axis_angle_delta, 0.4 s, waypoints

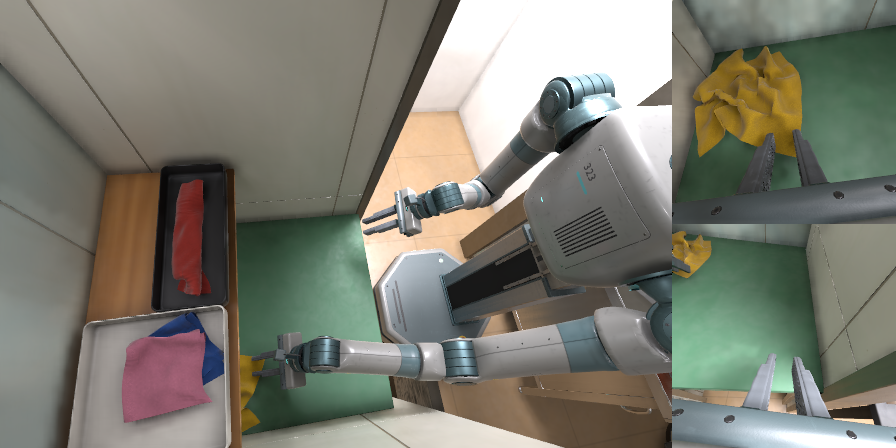R 464 -158 933, 67 -6 -74, -9 -100 0, 26. L 822 190 825, 67 0 -74, 0 -100 0, 28. Base. Camera 723 210 1850, -16 -38 -91, -98 14 12

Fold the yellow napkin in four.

right position: 0.0 0.0 0.0
left position: 0.2 0.0 -0.8; rotation: -0.30 -0.85 -0.44 0.2
base: 0.0 0.0 0.0
